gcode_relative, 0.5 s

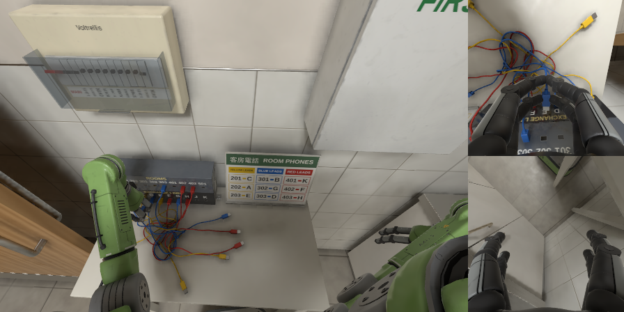R 242 -561 981, 0 0 -100, 77 64 0, 126, tips 18 -74 147, 18 74 147, -18 74 147, -18 -74 147. L 465 289 980, 1 -1 -100, 29 96 -1, 0, tips 19 5 147, 18 -6 146, -18 -11 145, -18 13 145. Base. Camera 109 -10 1654, 66 -7 -75, -11 -99 0

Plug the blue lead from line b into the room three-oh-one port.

T1 G91 G1 X0.2 Y0.4 Z0.2
T2 G91 G1 X57.7 Y6.7 Z7.7 A-0.1 B-0.5 C5.1 S0.5
